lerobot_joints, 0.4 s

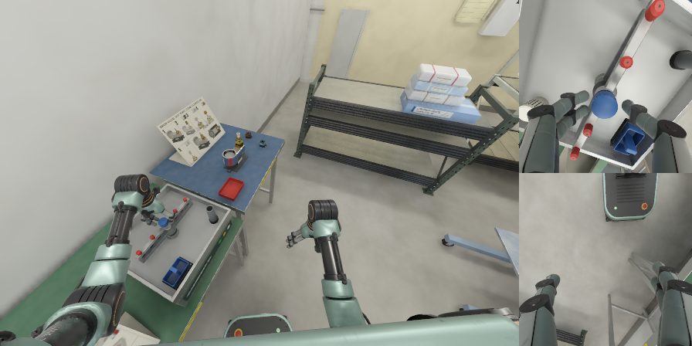R joints -3 -6 109 -6 -106 -92, 396 -214 954, 0 0 -100, 0 100 0, 126, tips 0 -75 146, 12 74 147, -12 74 147. L joints 18 21 86 20 -105 85, 506 369 989, -1 0 -100, -7 -100 1, 46, tips 0 32 145, 12 -31 147, -12 -31 147. Torso joints 900. Base. Camera 133 -4 1661, 67 -5 -74, -7 -100 0
{"right_j1.pos": -3.1, "right_j2.pos": -5.5, "right_j3.pos": 109.4, "right_j4.pos": -5.8, "right_j5.pos": -106.2, "right_j6.pos": -91.9, "right_grip.pos": 100, "right_thumb_x.pos": 0.0, "right_thumb_y.pos": -74.9, "right_thumb_z.pos": 145.6, "right_index_x.pos": 11.5, "right_index_y.pos": 73.6, "right_index_z.pos": 146.7, "right_middle_x.pos": -11.5, "right_middle_y.pos": 73.6, "right_middle_z.pos": 146.7, "left_j1.pos": 18.3, "left_j2.pos": 20.6, "left_j3.pos": 85.7, "left_j4.pos": 20.4, "left_j5.pos": -104.5, "left_j6.pos": 84.5, "left_grip.pos": 36, "left_thumb_x.pos": 0.0, "left_thumb_y.pos": 31.9, "left_thumb_z.pos": 145.3, "left_index_x.pos": 11.5, "left_index_y.pos": -30.9, "left_index_z.pos": 146.7, "left_middle_x.pos": -11.5, "left_middle_y.pos": -31.4, "left_middle_z.pos": 147.0, "t1.pos": 900.5, "forward.pos": 0.0, "left.pos": 0.0, "turn_left.pos": 0.0}

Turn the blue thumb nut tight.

{"right_j1.pos": -3.1, "right_j2.pos": -5.6, "right_j3.pos": 109.4, "right_j4.pos": -5.8, "right_j5.pos": -106.2, "right_j6.pos": -91.9, "right_grip.pos": 100, "right_thumb_x.pos": 0.0, "right_thumb_y.pos": -74.9, "right_thumb_z.pos": 145.6, "right_index_x.pos": 11.5, "right_index_y.pos": 73.6, "right_index_z.pos": 146.8, "right_middle_x.pos": -11.5, "right_middle_y.pos": 73.6, "right_middle_z.pos": 146.8, "left_j1.pos": 18.3, "left_j2.pos": 20.7, "left_j3.pos": 85.7, "left_j4.pos": 20.5, "left_j5.pos": -104.5, "left_j6.pos": 87.5, "left_grip.pos": 29, "left_thumb_x.pos": 0.0, "left_thumb_y.pos": 23.9, "left_thumb_z.pos": 145.3, "left_index_x.pos": 11.5, "left_index_y.pos": -21.9, "left_index_z.pos": 146.7, "left_middle_x.pos": -11.5, "left_middle_y.pos": -22.4, "left_middle_z.pos": 147.0, "t1.pos": 900.4, "forward.pos": 0.0, "left.pos": 0.2, "turn_left.pos": 0.0}
